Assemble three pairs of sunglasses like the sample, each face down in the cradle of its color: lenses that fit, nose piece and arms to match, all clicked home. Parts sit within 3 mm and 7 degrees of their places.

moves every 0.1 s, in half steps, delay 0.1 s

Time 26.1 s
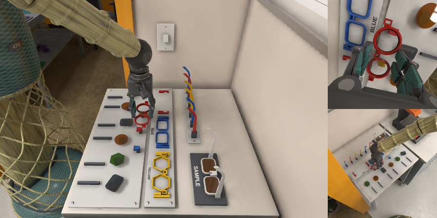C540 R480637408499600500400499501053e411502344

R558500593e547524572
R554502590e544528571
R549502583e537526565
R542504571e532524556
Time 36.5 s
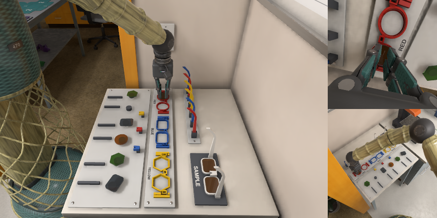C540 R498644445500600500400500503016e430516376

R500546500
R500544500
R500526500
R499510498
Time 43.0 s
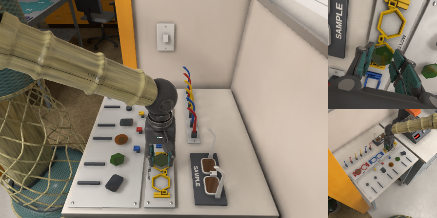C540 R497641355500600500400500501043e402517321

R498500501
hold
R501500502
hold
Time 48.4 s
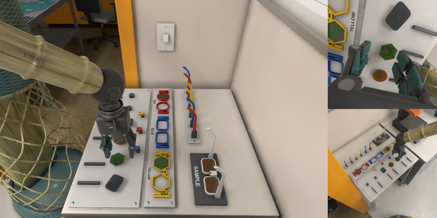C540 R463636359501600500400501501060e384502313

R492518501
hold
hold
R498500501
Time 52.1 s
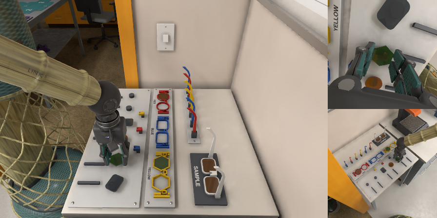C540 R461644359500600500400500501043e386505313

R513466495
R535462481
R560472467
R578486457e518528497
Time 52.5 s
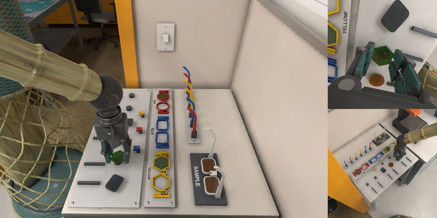C540 R465639357500600500400500501043e385504312

R587496454e528538499
R586500452e532540504
R584500452e534540510
R574502459e532536510
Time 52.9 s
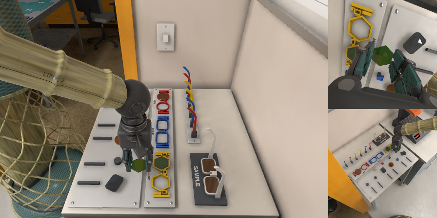C540 R483637346499600501400499501043e390511312

R562506466e531532511
R539514480
R518522492
R504516498
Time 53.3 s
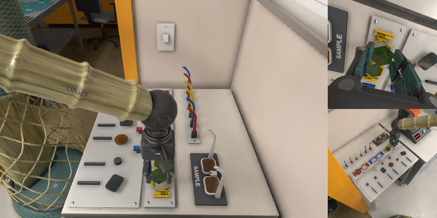C540 R496638339499600500400499501043e396519315

hold
hold
R501508502
R501518502
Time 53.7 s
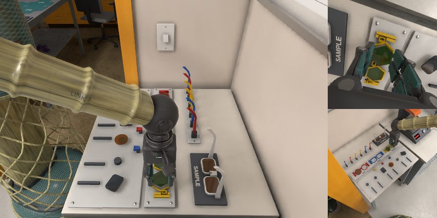C540 R496641339500600500400500501043e397520315

R501520502
R501514502
hold
hold
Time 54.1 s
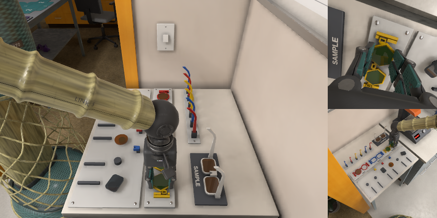C540 R497644339500600500400500501043e399522315

R500500500500502500510
R500500500
R498500501500500500500
hold
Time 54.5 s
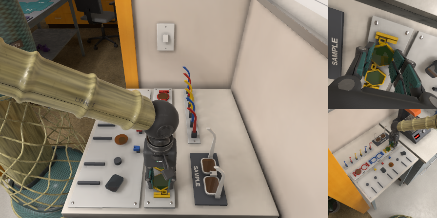C540 R496644339500600500400500502043e399522315

hold
R501500502
hold
hold
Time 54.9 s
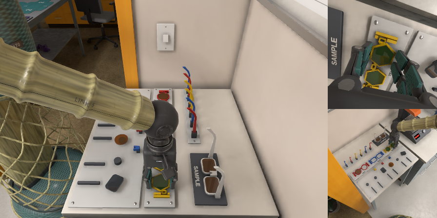C540 R496645339500600500400500502054e399522315

R500496500
R500488500
R500482500
R499486503
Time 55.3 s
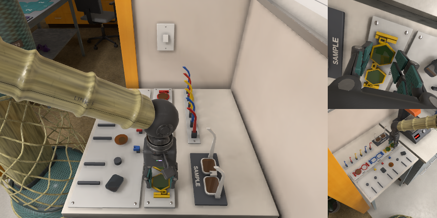C540 R496643339500600500400500502054e398521315

hold
hold
R500500500500500500481
hold
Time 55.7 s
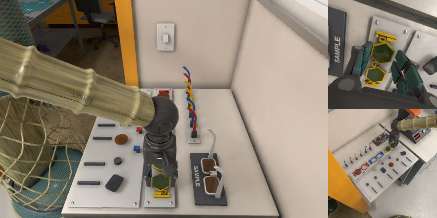C540 R496642339500600500400500502054e398520315

hold
hold
R501498502500500500481
hold
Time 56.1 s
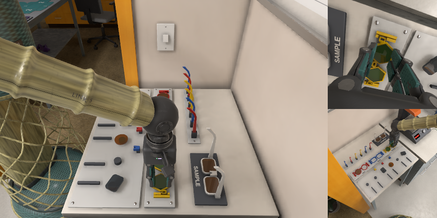C540 R496642339500600500400500502031e398520315

R500498500
hold
R500502500
R501510502
R501522502
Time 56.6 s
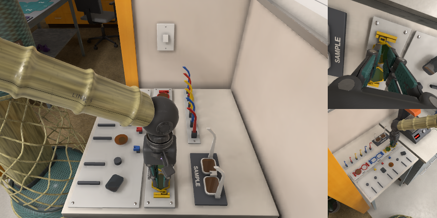C540 R496642339500600500400500502016e398520315

R500536500e508522499
R500542500e510528498
R498544501e507526497
R498542501
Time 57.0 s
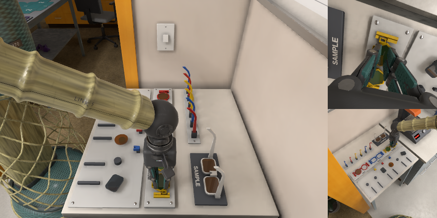C540 R497644339501600500400501502016e399522315

R497524499
R497508499
R497504499
hold
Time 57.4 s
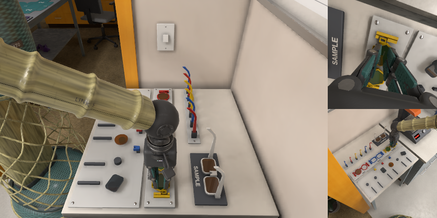C540 R497644339500600500400500502016e399522315

hold
R496488502
R489472500500502500508
R471462499500508500500
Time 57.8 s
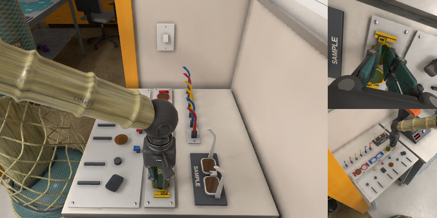C540 R496643339500600500400500502016e398521315

R447464498500518500518
R428474497500526500500e449456476
R417486497500530500511e444458475
R414494496500532500500e446460479
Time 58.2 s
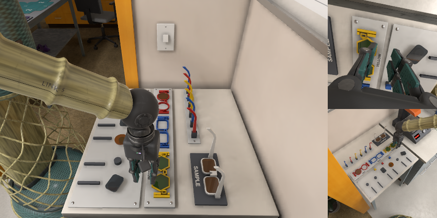C540 R483636338501600500401501517038e390512312

R415494498501532502509
R424496499501530502500
R439502499501524502500
R462512498501514502500
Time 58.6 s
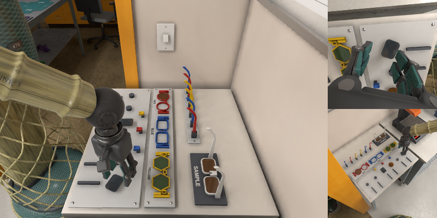C540 R466636338501600500408501539054e378503308

R484520498
R496516502
hold
hold
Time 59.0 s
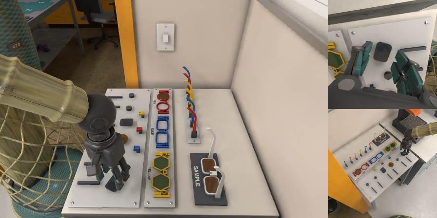C540 R463639338500600500409500542054e377502307

hold
R500512500500500500496
R500524500e509516496
R500526500e509518496
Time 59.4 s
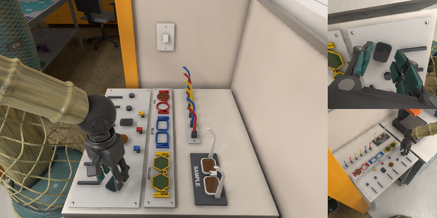C540 R462640338500600500409500542050e377503308

R500520500
R499512503
hold
hold
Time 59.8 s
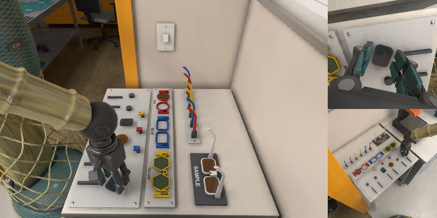C540 R463644338500600500409500542050e379506307

hold
R500500500500500500484
hold
hold
hold
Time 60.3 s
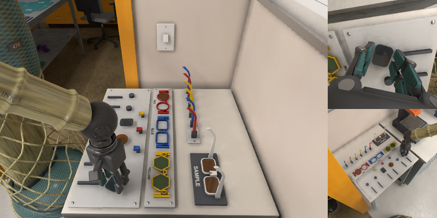C540 R463644337500600500409500542037e379506307

hold
R500498500500500500495
hold
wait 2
R503482507
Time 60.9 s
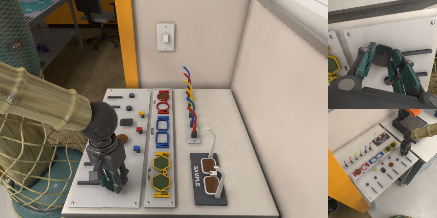C540 R463644337500600500409500542037e379506307

R511464515500498500500
R527462541498490501500
R546472565498484501500e542496533
R561488581500480500500e557508539
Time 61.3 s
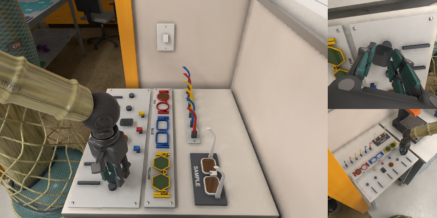C540 R465638341500600500408500540037e380503310

R565498586500476500500e563516543
R564500588502476499500
R562500589501476497500
R564500588501476497500
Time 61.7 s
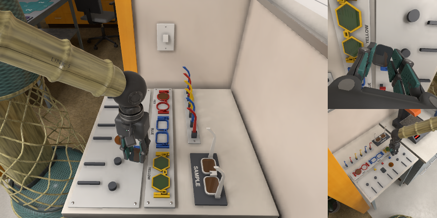C540 R479637359499600500403499524037e394506319

R562500587500478500500e558524552
R558500578500480500500e551526546
R547504563499482498500e543524541
R530514542501488497500e528518527
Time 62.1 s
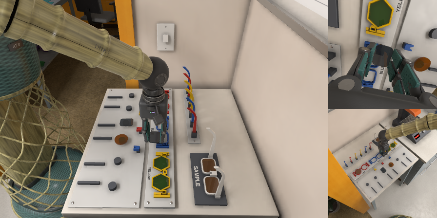C540 R493637378499600500400499507037e407510331

R513522521e519518514
R504516505
R500506500
hold
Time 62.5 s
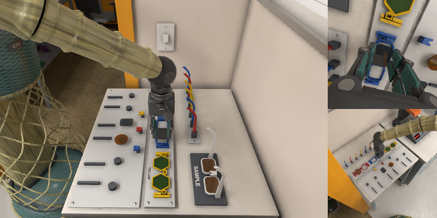C540 R497641384500600500400500502037e411514335

hold
R500508500
R499518498
R499518498
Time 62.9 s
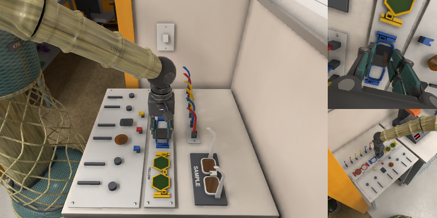C540 R497641384500600500400500502037e412514335

R500512500
R499506503
hold
hold
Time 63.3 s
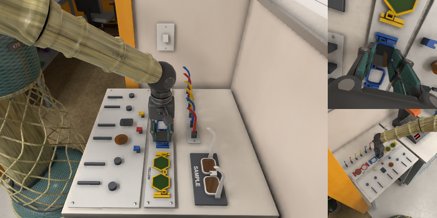C540 R497644383500600500400500502037e413516336

R500500500
R500500500500500500510
hold
hold
hold
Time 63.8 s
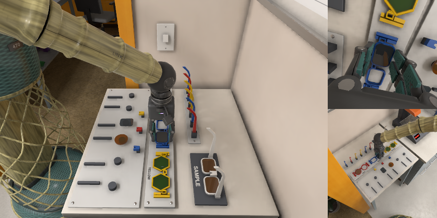C540 R497644383500600500400500502048e413516336

R500498500
R500490500
R500482500500500500484
R498486501
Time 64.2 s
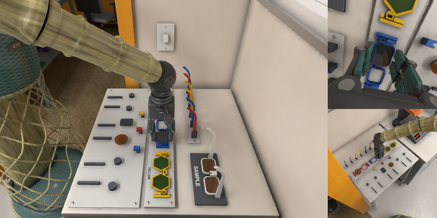C540 R497643383500600500400500502047e412515335

hold
hold
R503498501500500500484
hold
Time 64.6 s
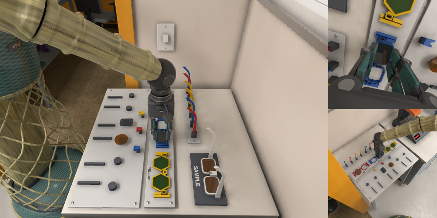C540 R497642383500600500400500502028e412514335

hold
hold
R500502500
R500510500
R498522501
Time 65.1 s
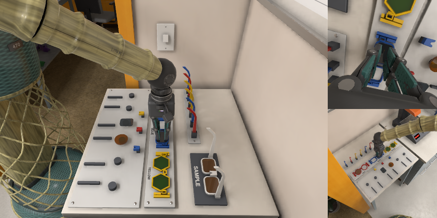C540 R497642383500600500400500502016e412514335

R498536501
R500542500e513528501
R500544500e513530499
R500542500
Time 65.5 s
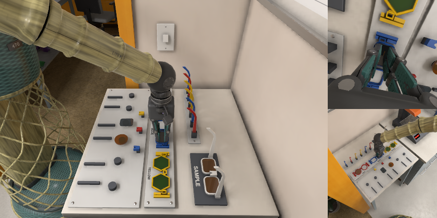C540 R497644383501600500400501502016e413516336

R500524500
R499508498
R500504500
hold
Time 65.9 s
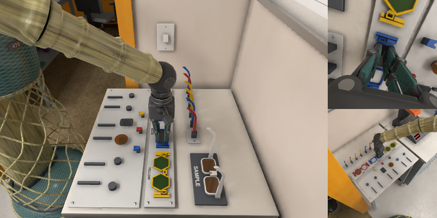C540 R497644383500600500400500502015e413516336

R498504501
hold
R498500501
R493482499
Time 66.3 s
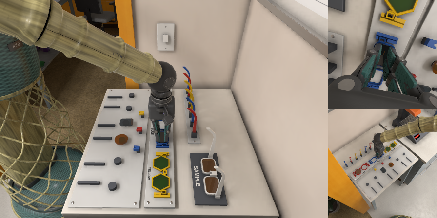C540 R497644383500600500400500502015e413516336

R480464499500500500515
R449460497e462460477
R415470494500500500525e449454465
R396480489e444450463
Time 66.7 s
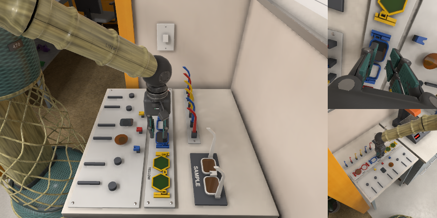C540 R492639383500600500400500502031e408510333

R391488488501498502517e443452467
R399494492e449462471
R413498494501500502504e458470476
R442510496e479486487
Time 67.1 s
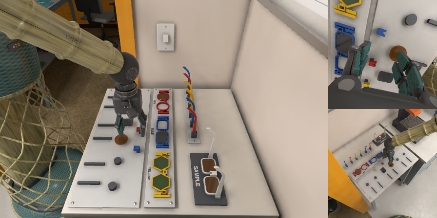C540 R469636381501600500400501501059e396500326

R471522499e498504496
R491518499e504508500
Re503504501
hold
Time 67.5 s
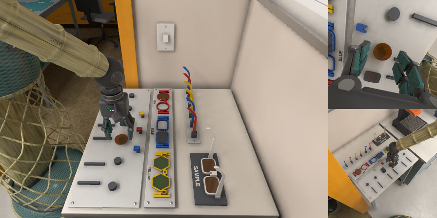C540 R461639380500600500400500501062e394499325

hold
R501514502500500500496
R501526502
R500526500
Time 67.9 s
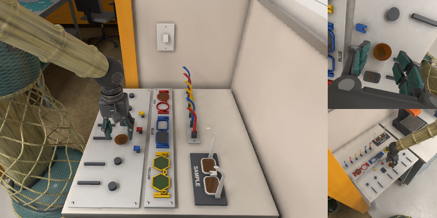C540 R461640380500600500400500501062e394499325

R500520500
hold
R500504500
Re500504496
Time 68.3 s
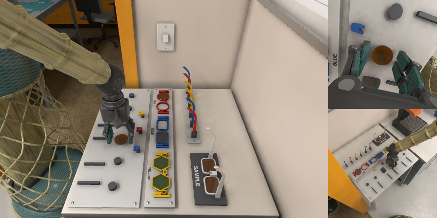C540 R461644380500600501400500501058e397501326

hold
hold
hold
hold
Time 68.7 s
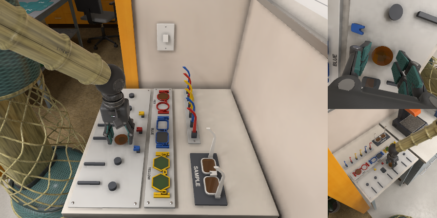C540 R461644380500600500400500501058e397502325

R498500501500500500483
hold
hold
hold
hold
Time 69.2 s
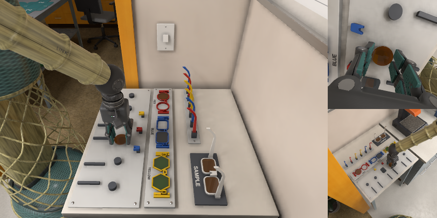C540 R461644380500600500400500501045e397501325

R501498502500500500495
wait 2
R500500500
R502490504
R506470508
R520462527
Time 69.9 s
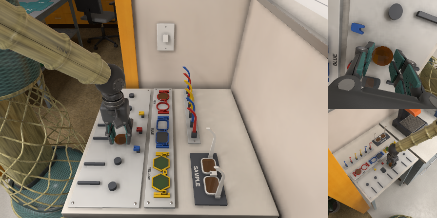C540 R461643380500600501400500501044e396501325

R542468556e528496536
R558482578498500501500e548508554
R567494589e559516564
R568500591e560520568
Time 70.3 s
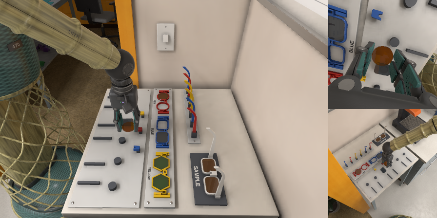C540 R469637391500600500400500501044e401500332

R567500589e559522569
R565500590e554524569
R567500589501502497500e550524570
R563502584e547528567
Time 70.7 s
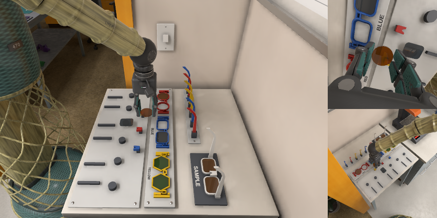C540 R484637410499600500400499501044e414505348

R557500576e540528561
R541508557
R524520531
R510522513
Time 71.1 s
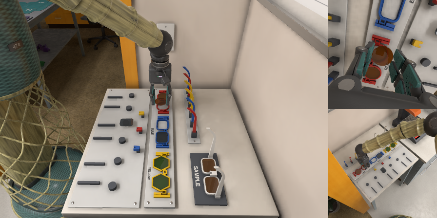C540 R496638427500600500400500502044e423511361

hold
hold
hold
hold
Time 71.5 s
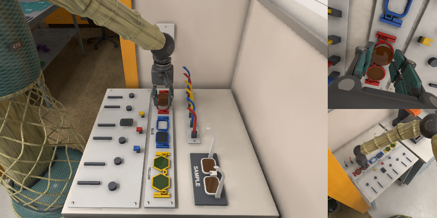C540 R497640428500600500400500502044e425513363

R499510498
R499518498
R500520500
R501514502
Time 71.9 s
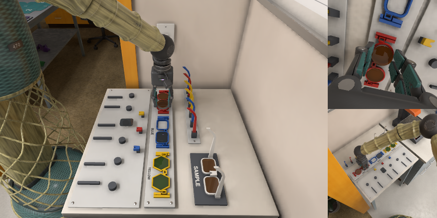C540 R497642428500600500400500502044e425514363

hold
R498502501
hold
R500500500
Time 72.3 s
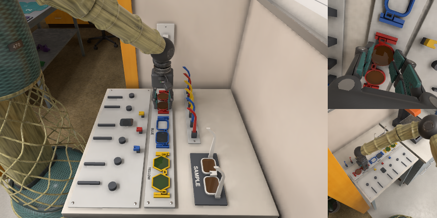C540 R497644428500600500400500502044e426515364

R500500500500500500510
hold
hold
hold
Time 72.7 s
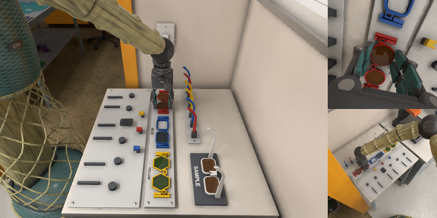C540 R497644428500600500400500502055e426515364

R501498502
R501490502
R500482500
R500484500
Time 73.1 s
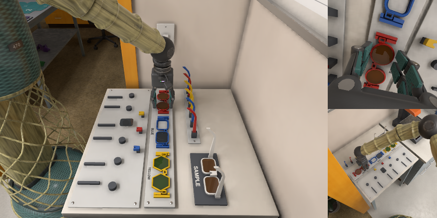C540 R497643428500600500400500502055e426514364

hold
R500500500
R500500500500500500481
hold
